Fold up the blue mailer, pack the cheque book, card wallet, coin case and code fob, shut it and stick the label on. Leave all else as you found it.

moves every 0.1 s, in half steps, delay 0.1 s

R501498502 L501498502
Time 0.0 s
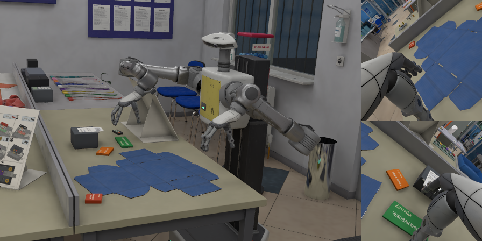C514 R444634775500600500408500462104t509490633i525612635m507613635r489613631e435580866 L544624663500600500592500538103t509510633i525388635m507387635r489387631e636623694

R501496502 L501494502
R501488504e499490498 L501486504e499488498
R501476504e499480498 L501476504e500478500
R501466504e499470498 L501466504e500468500
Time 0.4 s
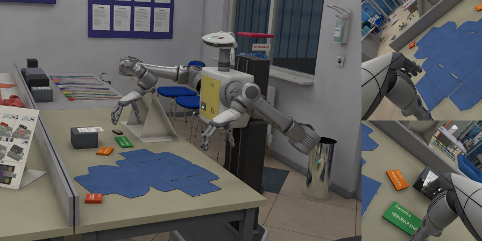C514 R444632775500600500408500462104t509490633i525612635m507613635r489613631e435579866 L544622663500600500592500538103t509510633i525388635m507387635r489387631e636622693

R501460502e499462498 L501458504e499460498
R501452502e501456497 L501450502e497454497
R501446502e501452497 L503444501e496452495
R501450504e499456498 L501450504e497454497
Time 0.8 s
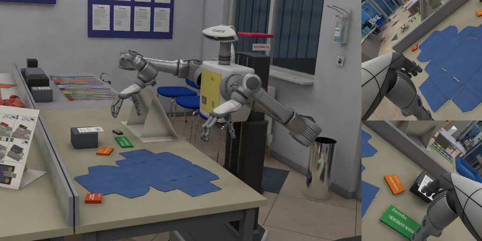C514 R444623775500600500408500462104t509490633i525612635m507613635r489613631e435571866 L544612663500600500592500538103t509510633i525388635m507387635r489387631e636613693

R503456503e499460498 L501456504e499458498
R503460501e499464498 L501460502e500460500
R501458502e499460498 L501456502e499458498
R501458502e499460498 L501458502e499458498
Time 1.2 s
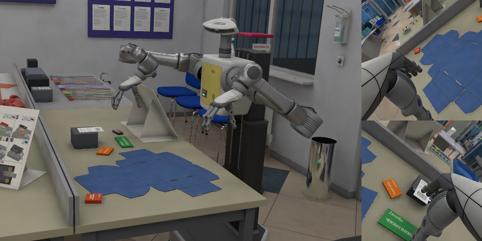C514 R444613775500600500408500462104t509490633i525612635m507613635r489613631e435562866 L544603663500600500592500538103t509510633i525388635m507387635r489387631e636604693

R501460504e499462498 L501460504e499462498
R501462504e499466498 L501462504e497464499
R501462502e499464498 L501460504e498462501
R501456502e499458498 L501456502e500456500
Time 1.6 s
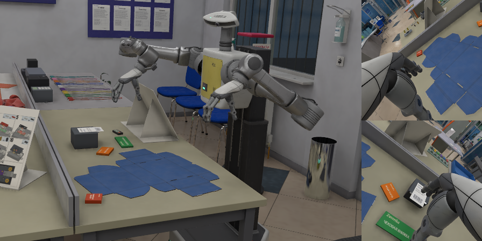C514 R444605775500600500408500462104t509490633i525612635m507613635r489613631e435553866 L544594663500600500592500538103t509510633i525388635m507387635r489387631e636595693

R501454504e499456498 L503454501e499454498
R503456503e499460498 L503454503e499458498
R503458503e499462498 L501456504e497460499
R501458502e499460498 L501456504e497458499
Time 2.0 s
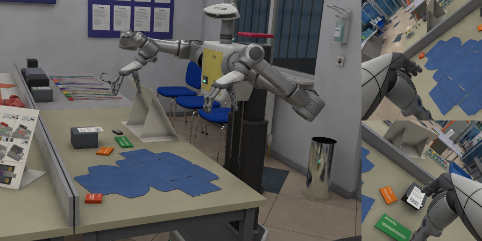C514 R444595775500600500408500462104t509490633i525612635m507613635r489613631e435544866 L544585663500600500592500538103t509510633i525388635m507387635r489387631e636586693

R501458502e499460498 L501458504e500456500
R501456504e499458498 L501456504e499456498
R501458504e499460498 L501458502e499458498
R501460504e499464498 L501460502e499460498
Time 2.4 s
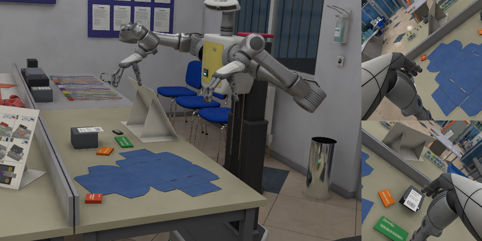C514 R444586775500600500408500462104t509490633i525612635m507613635r489613631e435534866 L544576663500600500592500538103t509510633i525388635m507387635r489387631e636577693

R501468502e499468498 L501466504e500466500
R501476502e499474498 L501476504e501472502
R501486504 L501486504e501484502
hold
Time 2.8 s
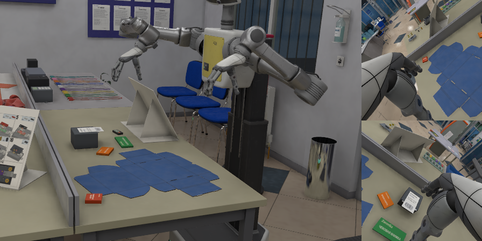C514 R444580775500600500408500462104t509490633i525612635m507613635r489613631e435527866 L544570663500600500592500538103t509510633i525388635m507387635r489387631e636569693

hold
R501498502
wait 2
B500502500
B499506499
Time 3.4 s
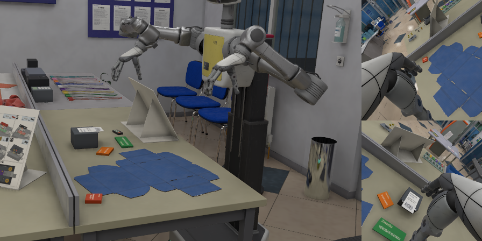C514 R444580775500600500408500462104t509490633i525612635m507613635r489613631e435527866 L544570663500600500592500538103t509510633i525388635m507387635r489387631e637569694

L503498501 B498512498
B498518497
B497524497
B496530496
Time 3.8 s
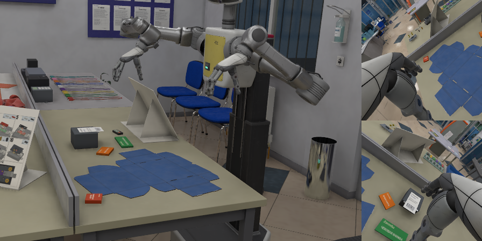C514 R445580773500600500408500462104t509490633i525612635m507613635r489613631e438527862 L545570661500600500592500538103t509510633i525388635m507387635r489387631e638569689

B495535495
B495540494
B494545494
B494549493
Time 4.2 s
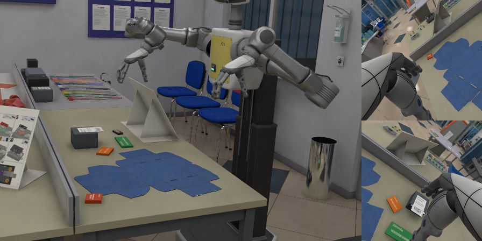C514 R453580760500600500407500463104t509490633i525612635m507613635r489613631e446527851 L550570647500600500593500537103t509510633i525388635m507387635r489387631e644569675

R503498501 B493552493
B493556492
B492559492
B492561491
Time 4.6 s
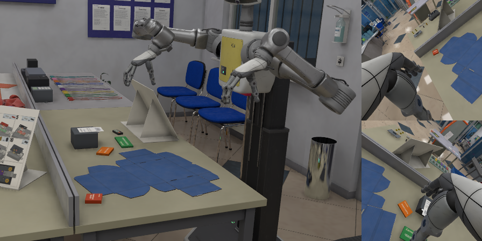C514 R463580743500600500406500465104t509490633i525612635m507613635r489613631e458527834 L558570627500600500594500535103t509510633i525388635m507387635r489387631e652569654

B492562491
B492564491
B492564491
B492564491
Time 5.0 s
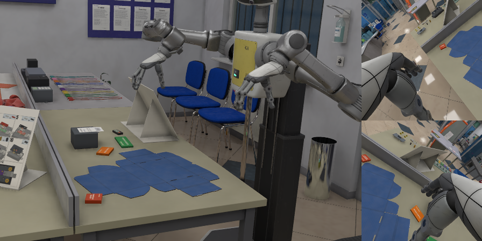C514 R474580722500600500405500468104t509490633i525612635m507613635r489613631e471526813 L566570604500600500595500532103t509510633i525388635m507387635r489387631e660569628

B492563491
B492562492
B492560492
B492558492
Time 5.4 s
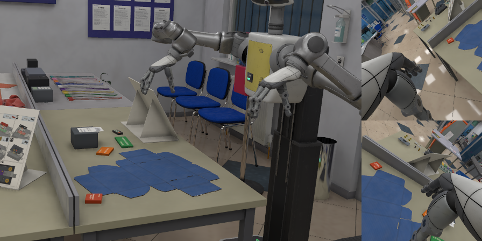C514 R485580700500600500404500471104t509490633i525612635m507613635r489613631e485527792 L573570580500600500596500529103t509510633i525388635m507387635r489387631e669569601

B493555492
B494551493
B494548493
B494544494
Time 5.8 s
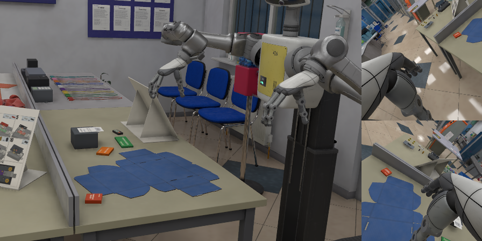C514 R494580681500600500404500473104t509490633i525612635m507613635r489613631e496527773 L580570558500600500596500527103t509510633i525388635m507387635r489387631e675569578

B495538494
B496533495
B496528496
B497523497
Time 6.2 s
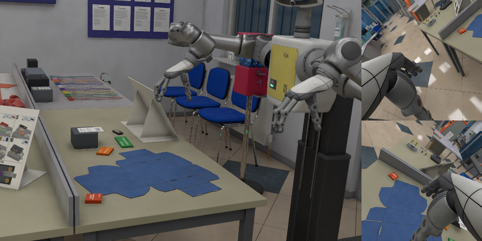C514 R500580667500600500403500475104t509490633i525612635m507613635r489613631e503527760 L584570543500600500597500525103t509510633i525388635m507387635r489387631e679569561

B498516498
B499510499
hold
hold
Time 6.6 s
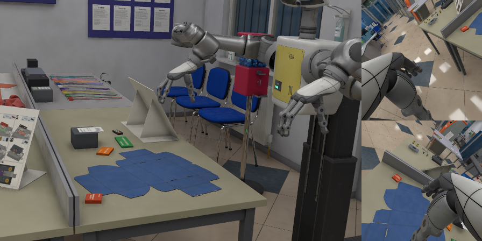C514 R503580661500600500403500475104t509490633i525612635m507613635r489613631e507527753 L585570536500600500597500525103t509510633i525388635m507387635r489387631e681569554

hold
hold
hold
hold
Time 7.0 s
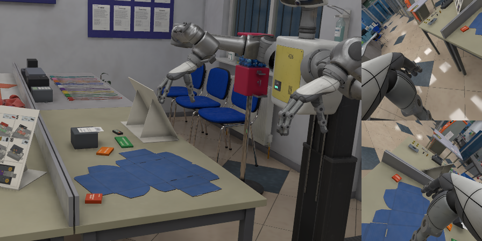C514 R502580662500600500403500475104t509490633i525612635m507613635r489613631e507527753 L585570537500600500597500525103t509510633i525388635m507387635r489387631e681569554

Ri499500500m500495500r500499500
Ri496500500m499469495r499481501
Ri493500500m499443473r499449488
Ri493500499m500444454r500433456
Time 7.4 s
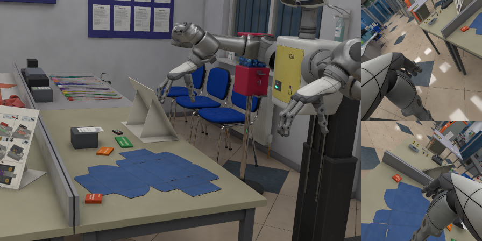C514 R503580661500600500403500475104t509490633i524612635m506610635r489612631e507526753 L585570536500600500597500525103t509510633i525388635m507387635r489387631e681569554

Rm501467452r501451446
Rm501489475r502480457
Rm501497492
Rm500499496r501499493
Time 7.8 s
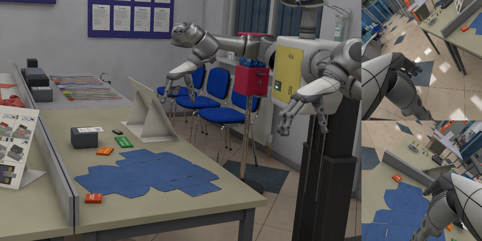C514 R503580661500600500403500475072t509490633i517608636m507548585r489542581e507526753 L585570537500600500597500525103t509510633i525388635m507387635r489387631e681569554

Rm500500495r500501495
R501500504499502498500
R501502504497506497500
R503504503491512492500e501500502
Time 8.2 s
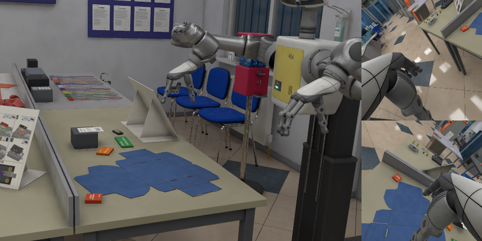C514 R503580661500600500403500476071t509490633i517608636m507547580r489543572e507527753 L585570537500600500597500525103t509510633i525388635m507387635r489387631e681569554

R503506501487518487500e501500502
R503508501484526482500e500502506
R501510502480534477500e501500508
R499510503477542474500e501500510
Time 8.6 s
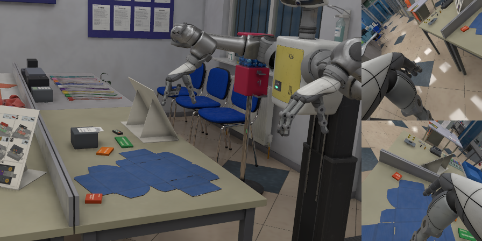C514 R503582661509599491401508489071t509490633i517608636m507547580r489543572e507527754 L585570537500600500597500525103t509510633i525388635m507387635r489387631e681569554

R498510501476548470500e501500510
R496508499473558467500e501500510
R489506499471566463500e501502516
R484506501470574459500e502502518
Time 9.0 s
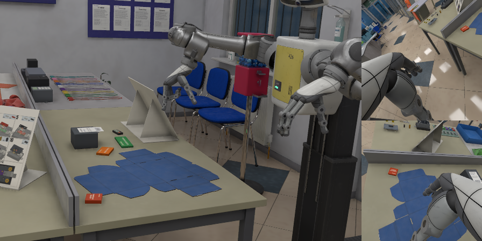C514 R503584659522592467407531521071t509490633i517608636m507547580r489543572e507526757 L585570537500600500597500525103t509510633i525388635m507387635r489387631e681569554

R478504503469582457500e502500520
R472502505471590455500e502502520
R465500509472596452500e503504522
R458500512473602450500e503506522
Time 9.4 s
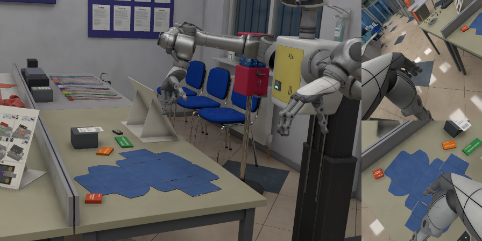C514 R498585658518573434448564557071t509490633i517608636m507547580r489543572e508526762 L585570537500600500597500525103t509510633i525388635m507387635r489387631e681569554

R450498516475606447500e504504524
R446496522476610445500e504498520
R442496527478612444500e505498523
R439494532479614442500e505502522
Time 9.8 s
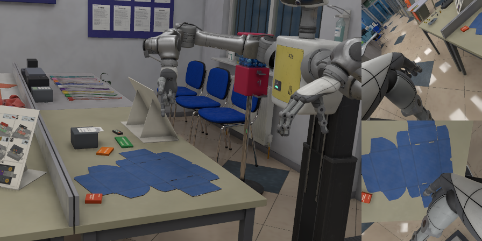C514 R485584660483558420527581553071t509490633i517608636m507547580r489543572e509526767 L585570537500600500597500525103t509510633i525388635m507387635r489387631e682569554

R438494537480614439500e505502523
R437494539480612437500e505504522
R436492542480610437500e505506522
R438492543480606437500e504508520
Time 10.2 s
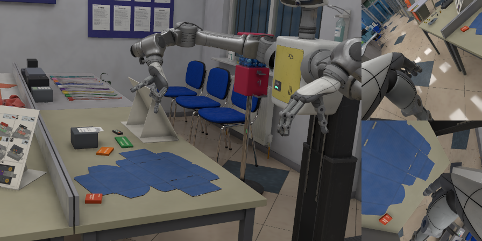C514 R470583668449564443582557491071t509490633i517608636m507547580r489543572e510526772 L585570537500600500597500525103t509510633i525388635m507387635r489387631e681569554

R440488542479600440500e507502523
R441486544479594442500e507502521
R442484542478588444500e506502519
R444482541477582447500
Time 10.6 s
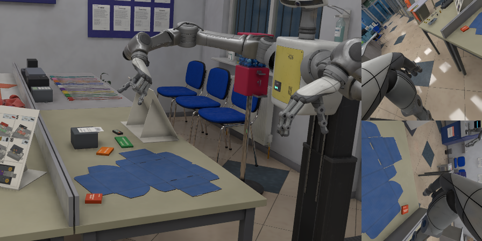C514 R456582678451583473564513425071t509490633i517608636m507547580r489543572e511526777 L585570537500600500597500525103t509510633i525388635m507387635r489387631e681569553

R448482540476574451500
R451482537478568457500
R455482536479560461500
R460482534479550467500
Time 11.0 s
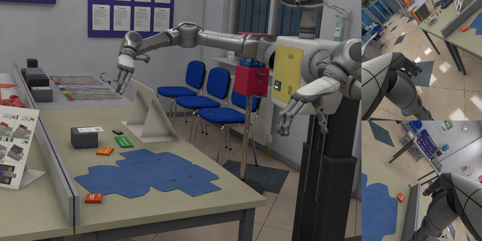C514 R445579686473594480511482402071t509490633i517608636m507547580r489543572e513527781 L585570537500600500597500525103t509510633i525388635m507387635r489387631e682569554

R467484527481542475500
R472486524485534480500
R479490519489524485500
R488494514493514490500
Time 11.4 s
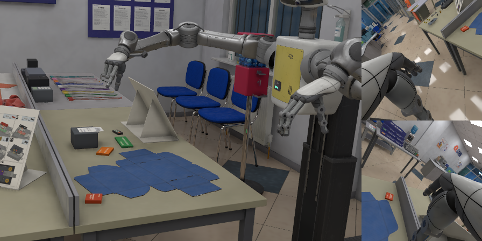C514 R437575692486595473474471408071t509490633i517608636m507547580r489543572e514527784 L585570537500600500597500525103t509510633i525388635m507387635r489387631e682569554

R496496508497506497500
R501498504500502500500
hold
hold
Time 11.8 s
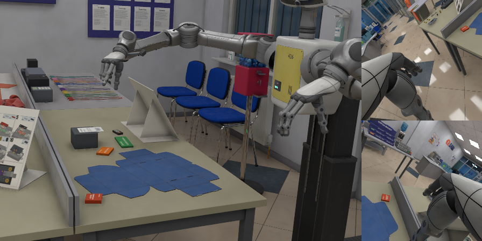C514 R435575693489595471466469411071t509490633i517608636m507547580r489543572e514527784 L585570537500600500597500525103t509510633i525388635m507387635r489387631e682569554

hold
hold
R503496503
R504496505
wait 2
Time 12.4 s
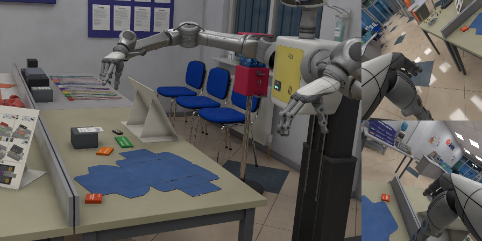C514 R436575694489595471466469411071t509490633i517608636m507547580r489543572e514527785 L585570537500600500597500525103t509510633i525388635m507387635r489387631e682569554

hold
Lm500501500
Li497500500m499516499r500509501
Li494500500m498543486r499540495
Li493500500m499559461r500566467
Li494500500m501547449r500557446
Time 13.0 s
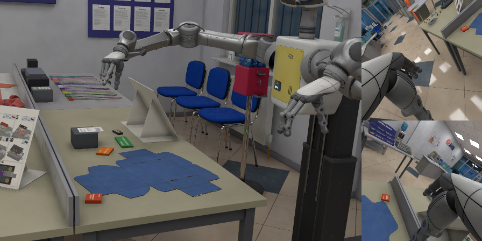C514 R436575694489595471466469411071t509490633i517608636m507547580r489543572e514527785 L585570537500600500597500525097t509510633i522388635m505406633r488400632e682569554

Lm502523460r502529450
Lm501506481r501506473
Lm501501494
Lm500500498r500500495
